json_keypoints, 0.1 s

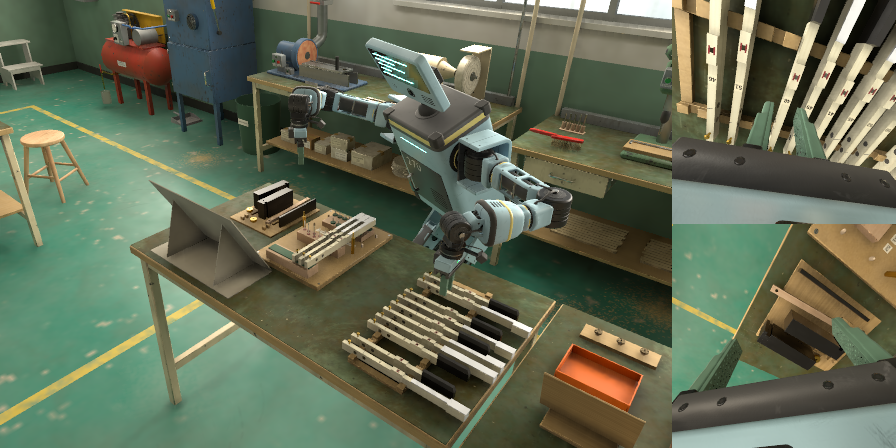R 489 -288 223, 0 0 -100, 35 94 1, 110. L 383 536 101, 0 0 -100, 88 47 0, 26. Base. Camera 1234 1490 1032, -39 -77 -50, -89 45 1
{"right": {"points": [489.1, -288.9, 342.7, 466.6, -349.1, 222.3, 512.3, -227.4, 223.1]}, "left": {"points": [382.5, 536.7, 220.7, 402.8, 547.0, 100.7, 362.5, 525.6, 100.7]}, "base": [0.0, 0.0, 0.000]}

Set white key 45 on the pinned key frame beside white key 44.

{"right": {"points": [489.1, -289.1, 342.6, 466.8, -349.2, 222.1, 512.4, -227.5, 223.0]}, "left": {"points": [376.2, 555.1, 205.2, 396.5, 564.2, 85.1, 354.9, 545.5, 85.3]}, "base": [0.1, 0.2, 0.000]}
